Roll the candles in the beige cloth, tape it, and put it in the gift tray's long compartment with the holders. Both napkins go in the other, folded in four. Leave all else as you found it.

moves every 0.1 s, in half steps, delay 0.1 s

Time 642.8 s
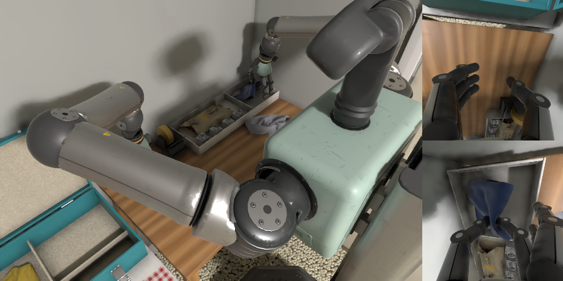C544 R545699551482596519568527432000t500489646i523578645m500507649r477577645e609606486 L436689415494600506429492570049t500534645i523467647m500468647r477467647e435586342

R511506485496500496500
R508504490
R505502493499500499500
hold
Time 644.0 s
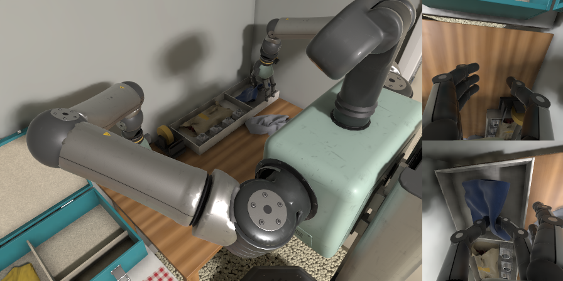C544 R548701548485597516569522431000t500489646i523578645m500507649r477577645e609606486 L436689415494600506429492570049t500534645i523467647m500468647r477467647e435586342

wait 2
R502502496t500513495i500501500m500481491r500501500
R503506494499500499500t500516493m500476487
R505512493494500497500m500475487
R505514490496500496500i500499500
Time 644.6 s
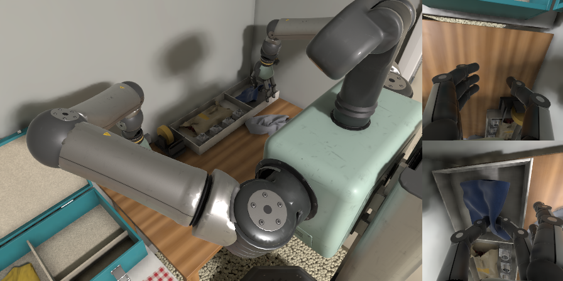C544 R548702548485598515569521431000t500490646i523579645m500507649r477578645e609607487 L436689415494600506429492570049t500534645i523467647m500468647r477467647e435586342

R503514492497500497500m500475486
R505510493497500497500m500475487
Rt500506496i500507497m500487492r500506497
Rt500489499i500517491m500509498r500517491
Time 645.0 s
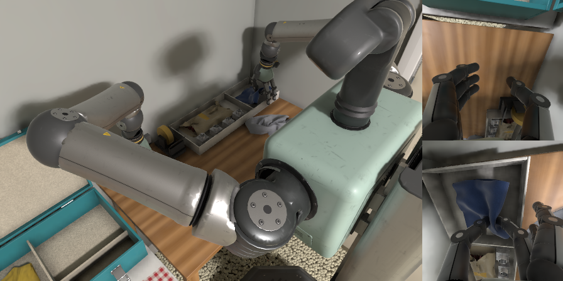C544 R549705547488598513570518431000t500490646i523578645m500507649r477578645e607608487 L436689415494600506429492570049t500534645i523467647m500468647r477467647e435586342

Rt500478499i500519489m500524498r500519488
Rt500475500i500515490m500528499r500517488
Rt500481500i500510492m500521500r500510492
Rt500491500i500507494r500507495
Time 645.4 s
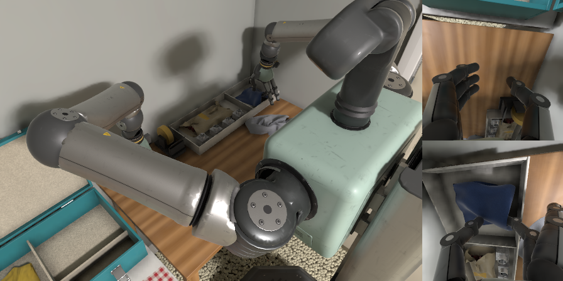C544 R549705547488598513570517431039t500471645i523597634m500528647r477598633e607608487 L436689415494600506429492570049t500534645i523467647m500468647r477467647e435586342

Rm500503500
hold
hold
Rr500501499
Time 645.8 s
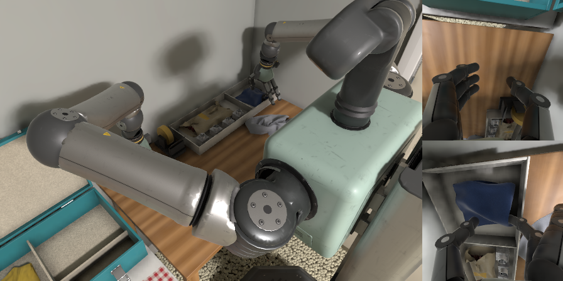C544 R549705547488598513570518431050t500466645i523602630m500533647r477602630e607608487 L436689415494600506429492570049t500534645i523467647m500468647r477467647e435586342

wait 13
R503496494499500499500
R505494490
R505494490499500499500
R508494490497500497500
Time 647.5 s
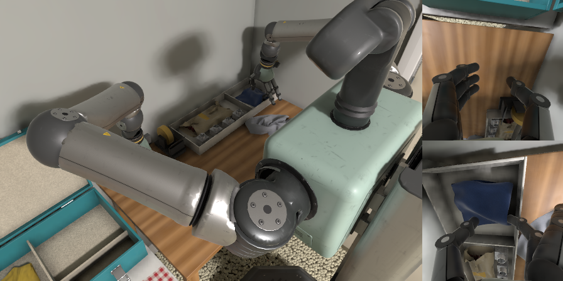C544 R550705546489599512570516430050t500466645i523602629m500533647r477601630e607608487 L436689415494600506429492570049t500534645i523467647m500468647r477467647e435586342

R508492490496500496500
R508492490496500496500
R506492489496500496500
R505490490496500496500
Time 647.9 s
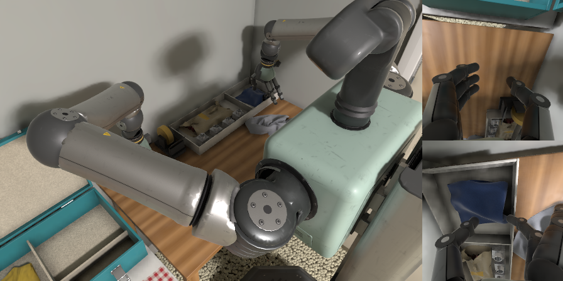C544 R551704544491599509570512430050t500466645i523602629m500533647r477601630e606607487 L436689415494600506429492570049t500534645i523467647m500468647r477467647e435586342

R505486493496500496500
R505478493496500496500
R502470493496500496500
R499464493495500494500e470482500
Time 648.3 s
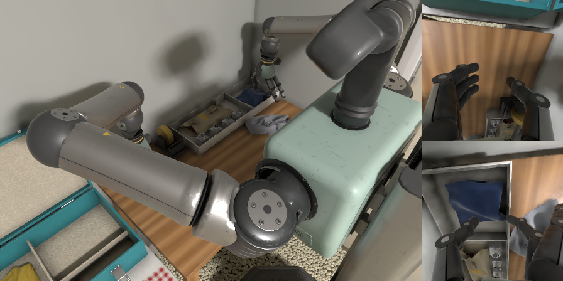C544 R552701543495600506571508430050t500466645i523602629m500533647r477601630e605606487 L436689415494600506429492570049t500534645i523467647m500468647r477467647e435586342

R502460493493500495500e469476498
R500460494493500495500e469482498
R500464494496500496500e475488499
R500472494497500497500
